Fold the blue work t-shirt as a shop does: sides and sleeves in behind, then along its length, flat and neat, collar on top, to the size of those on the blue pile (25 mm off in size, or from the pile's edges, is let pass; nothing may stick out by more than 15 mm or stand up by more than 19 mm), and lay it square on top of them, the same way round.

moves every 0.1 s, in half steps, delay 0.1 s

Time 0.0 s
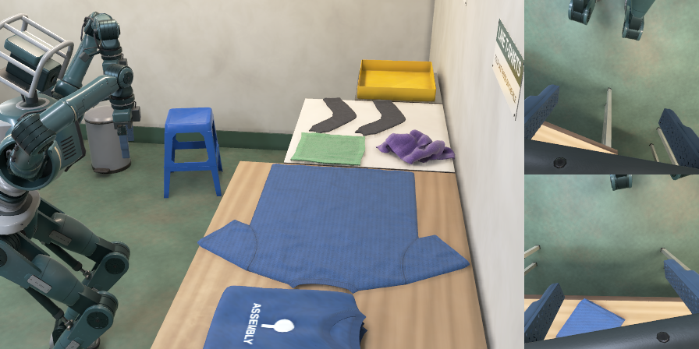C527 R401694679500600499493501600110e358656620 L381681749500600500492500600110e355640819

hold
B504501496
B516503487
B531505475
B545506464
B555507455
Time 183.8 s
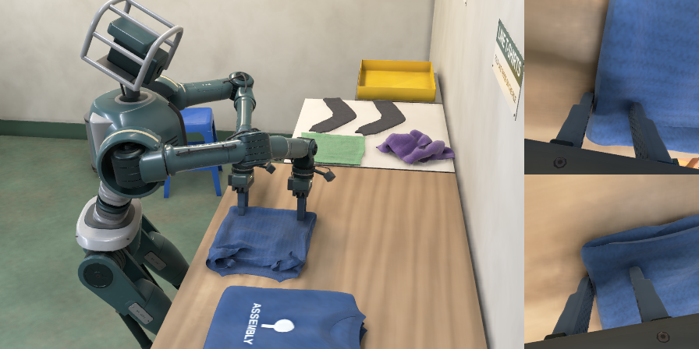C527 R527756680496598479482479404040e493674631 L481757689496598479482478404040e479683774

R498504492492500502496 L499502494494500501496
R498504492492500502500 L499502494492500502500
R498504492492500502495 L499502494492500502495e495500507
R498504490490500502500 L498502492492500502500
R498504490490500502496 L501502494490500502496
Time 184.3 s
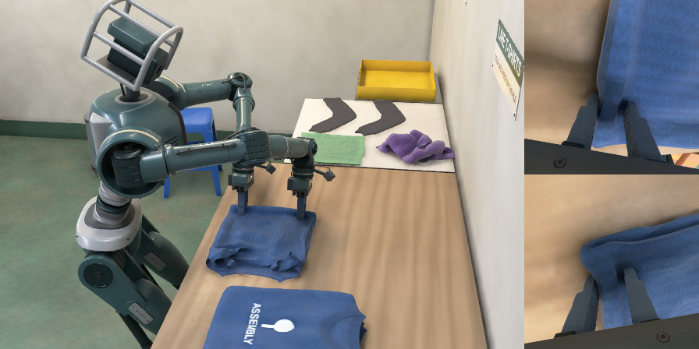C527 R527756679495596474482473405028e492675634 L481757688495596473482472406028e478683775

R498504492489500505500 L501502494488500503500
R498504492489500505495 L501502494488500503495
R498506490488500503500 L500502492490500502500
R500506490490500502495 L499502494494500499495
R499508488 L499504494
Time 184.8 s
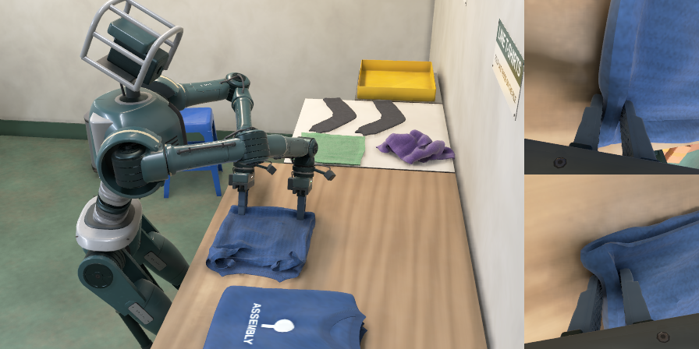C527 R526756678494594466483465408020e491676638 L481757687493593465482464408020e475685778

L499504494498500500500
R500508490
R500508490498502500492 L499504496498500502492
R500508490498502500492 L501504496500500500492
R499508494498500500494 L500504498500500500495
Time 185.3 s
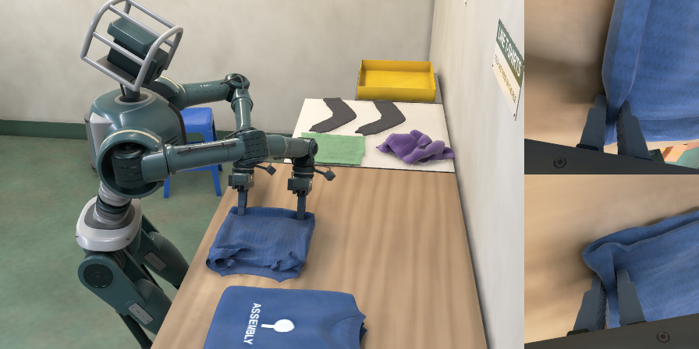C527 R526756677493593464483463409011e491677638 L480757686493593463482462409010e475685778

R499508496500500500494 L498506500502500500495
hold
hold
L498506502
hold
hold
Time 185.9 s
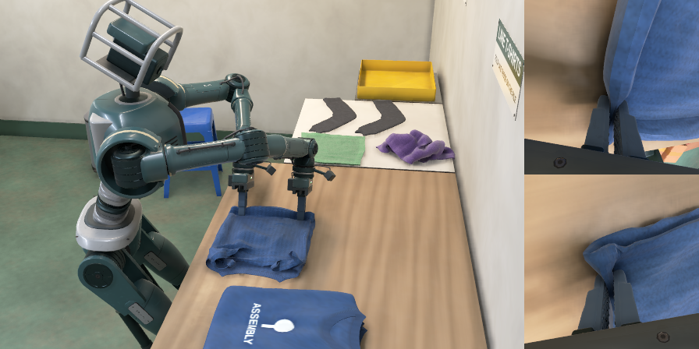C527 R526755676494593463482462409007e491676638 L480757685494593463482462409007e475685778

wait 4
R500502502 L498498500
R500492500 L498488500
R500484500 L498480498502500502500
R500474500504500501500 L497472495
R500468498 L496468493504500499500
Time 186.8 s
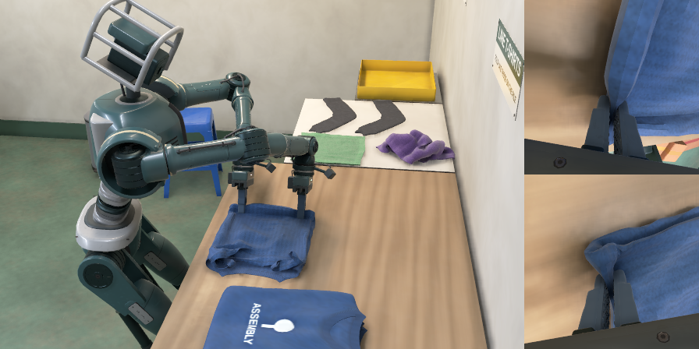C527 R526753676493593463482463409007e491675637 L480754685493593464483463409007e475684778

R502466498504500499500 L498468492504500499500
R499466496504500499500 L498468492504500499500
R499464494506500499500 L498466492506500501500
R498464490506498499500 L498464490506500499500e515470482
R499464488506500499500 L497464488506500499500
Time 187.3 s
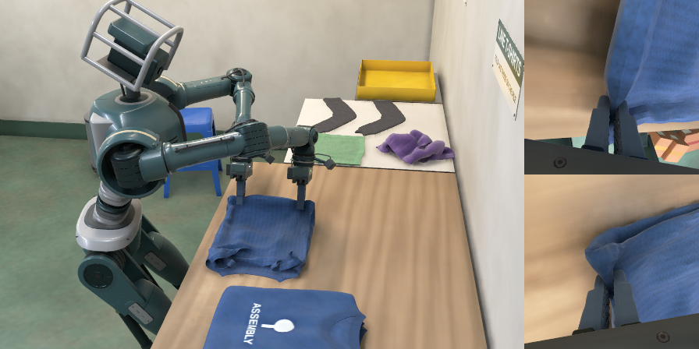C527 R526744674494594468482467407007e492669632 L480745683494594468482467407007e478679775

R499464488506500499500 L496464491506500499500
R497464488506500499500 L495464489506500501500
R497462486506500499500 L495464489506500501500
R497462486506500499500 L497464486506500499500
R499464488506500499500 L497466488506500499500
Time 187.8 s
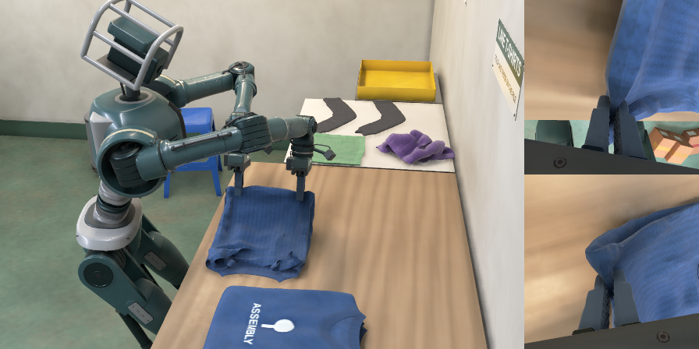C527 R525735671495596473482472406007e492661624 L479736680495596473482472406007e481672770

R499466488506500499500 L497466488508500498500
R499468486506500499500 L497468488506500499500
R499468486506500499500 L495470487506500499500
R499470488506500499500 L497470488506500499500
R497472488506500499500 L497472488506500499500
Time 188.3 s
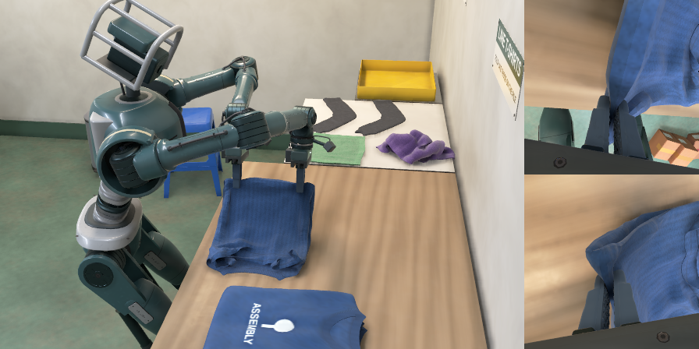C527 R525726668496598478482478404007e491655617 L478727676496598478482478404007e483666765

R497476488506500499500 L496476491506500501500
R498478490 L496478491
R498480492504500499500 L498482490504500499500
R499484494 L498486492
R501490496502500500500 L499490496502500500500
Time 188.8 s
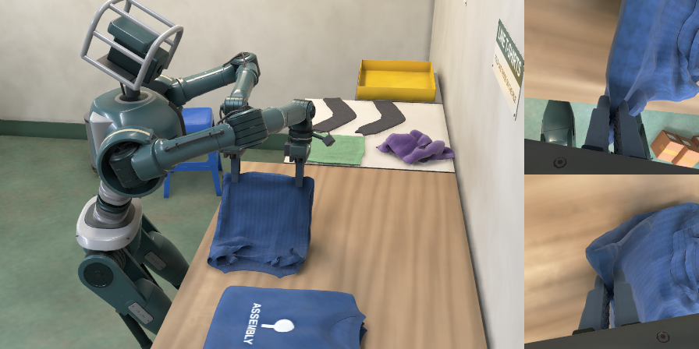C527 R524720665497598482482482403007e490651611 L478721674497598482482482403007e485661759

hold
hold
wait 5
R499492494502500500500 L499492494502500500500
R500482490504500499500 L498482490504500499500
R499474484506500499500 L497474484504500499500
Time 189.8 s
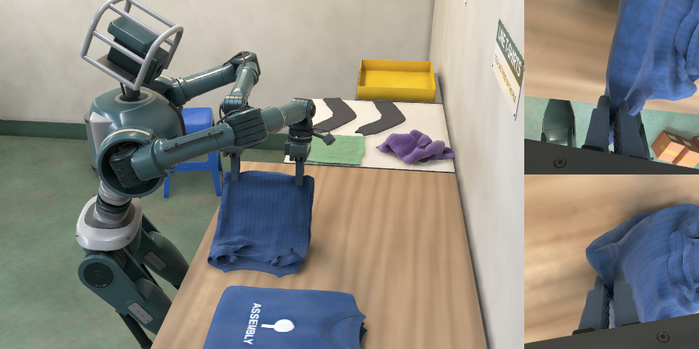C527 R524719665497598483482483403007e490651609 L478720673497599483482483403007e485660758

R498470482506500499500 L497472484506500501500
R498466482506500499500 L496468482506500501500e499470469
R498462480506500499500 L496462480506500499500
R498460480506500499500 L496460480508500498500
R498458480508500498500 L496460480508500498500
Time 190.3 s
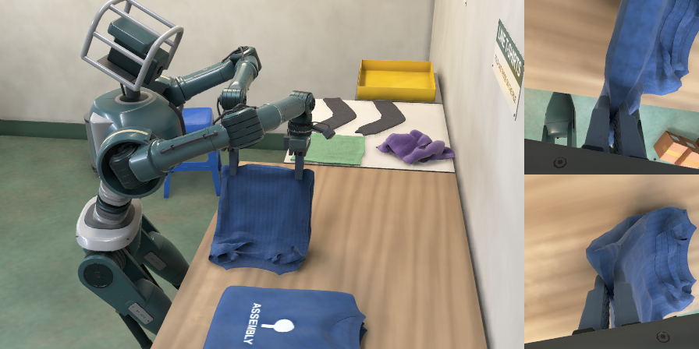C527 R524711660498599488481488402007e487647602 L477712669498599488482488402007e485653751

R499460478508500498500 L497458478508500498500
R499458478508500498500 L498458480508500498500
R500458482506500499500 L498460480508500500500
R500462484506500499500 L498462482506500499500
R500466484506500499500 L500466484506502499500
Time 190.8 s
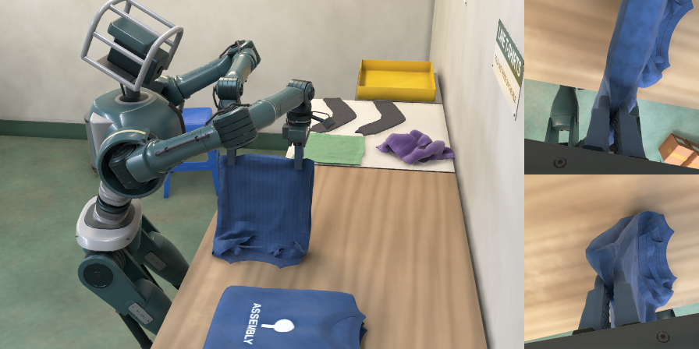C527 R523700655499600495481495402007e483644594 L476701663499600495482495402007e485646742

R499468484506500499500 L499468486506502499500
R499472488506500499500 L499472488506500499500
R502476491 L498476492
R501486494502500500500 L499486496
hold
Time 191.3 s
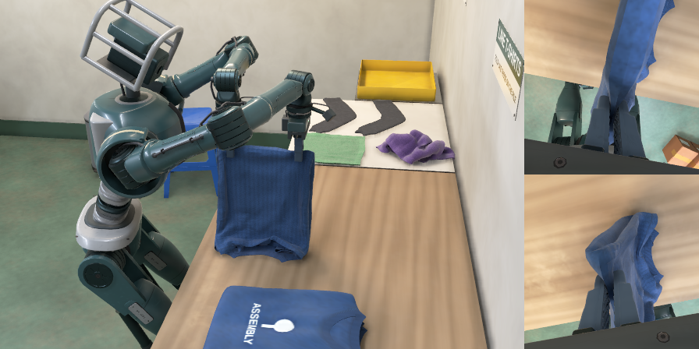C527 R523692651500600500481500402007e480642590 L476693660500600500481500402007e483641736

R500500500
hold
hold
R500496500 L500496500
R500486500e498484500 L500486500e500484498
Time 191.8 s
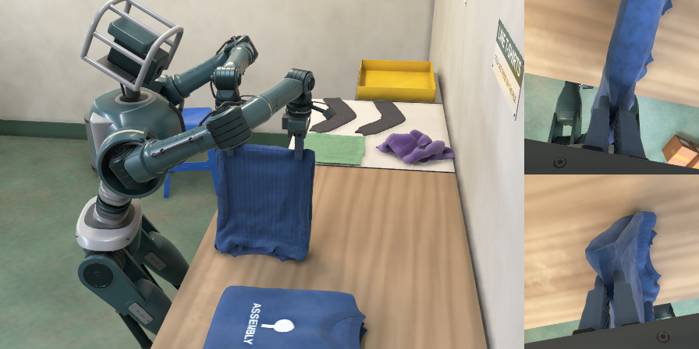C527 R523692651500600500481500402007e480642589 L476693660500600499481500402007e483641736

R500470500e498468500 L500470500e500468498
R500456500e500456500 L498456500e500458498
R500448500e498454500 L498448500e500454498
R502448500e498452500 L500448500e498452498
R500454500e500454500 L500454500e500454498
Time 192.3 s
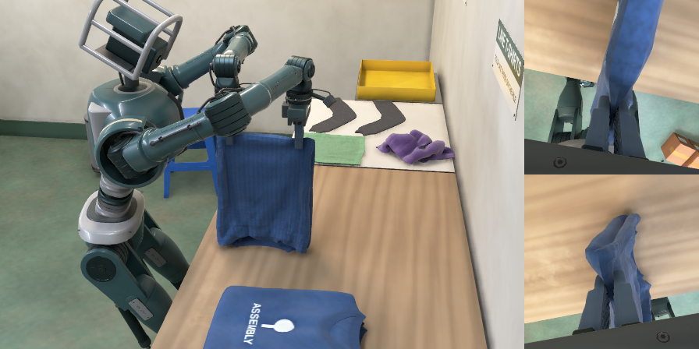C527 R523682651500600500481500402007e480634589 L477683660500600499481499402007e483633736

R500456500e500456500 L500456500e500454498
R500456500e500456500 L500456500e500456498
R502456500e500456500 L498456500e500456498
R500456500e500456500 L498458500e500456498
R500458500e500458500 L500458500e500456498
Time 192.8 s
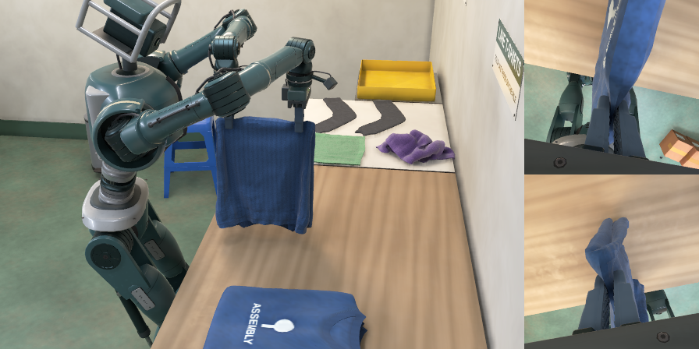C527 R523670651500600500481500402007e480622590 L476671660500600500481500402007e482621735

R500458500e500458500 L500458500e500458498
R502458500e500460500 L498458500e500460498
R500464500e500462498 L498464500e502462498
R500476500e502468498 L500476500e504468499
hold
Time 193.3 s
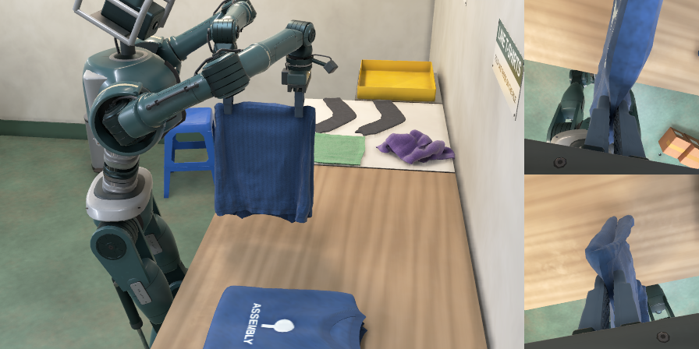C527 R523660651500600500481500402007e480611590 L476661660500600500481500402007e482611735

hold
hold
hold
hold
hold
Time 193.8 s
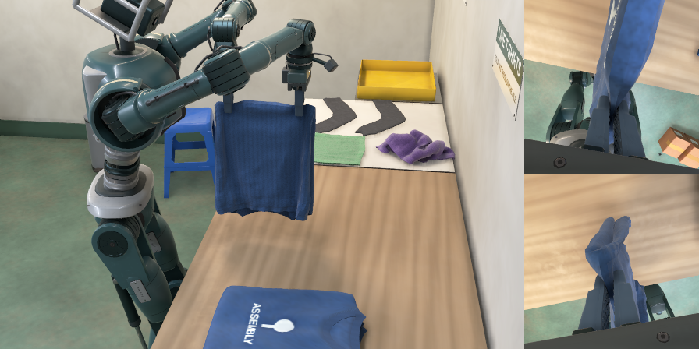C527 R523660651500600500481500402007e480609589 L477661660500600500481500402007e483609735

hold
hold
hold
hold
hold
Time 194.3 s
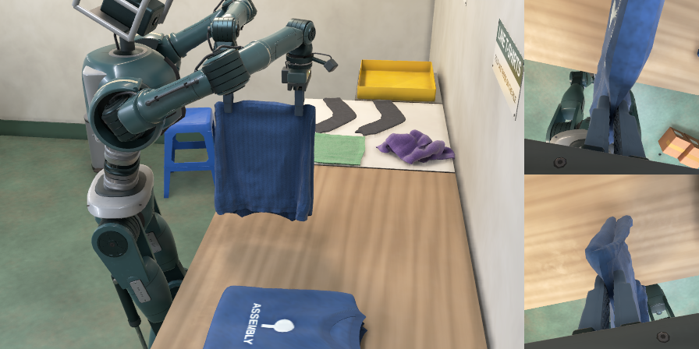C527 R523659651500600500481500402007e480609589 L477660660500600499481500402007e483609735

hold
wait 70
R502500500 L502498502502502502500
R506500499500502500500 L505500503
R510500498502504500500 L507500505502504502500
R512500497502504500500 L511500506502504500500
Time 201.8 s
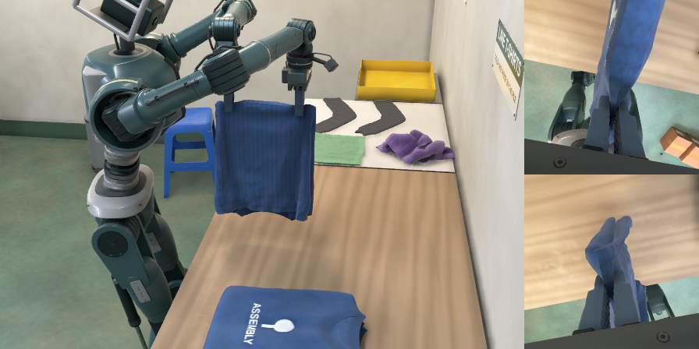C527 R524659651500600500481500402007e480609589 L477660660500600500481500402007e483609735

R514500497502506500500 L516500507502506500500
R516500497502508498500 L518500508502508500500
R518500496502508498500 L521500510502508500500
R521498493504510499500 L523500509502508500500
R523500493504510499500 L525500511504510499500
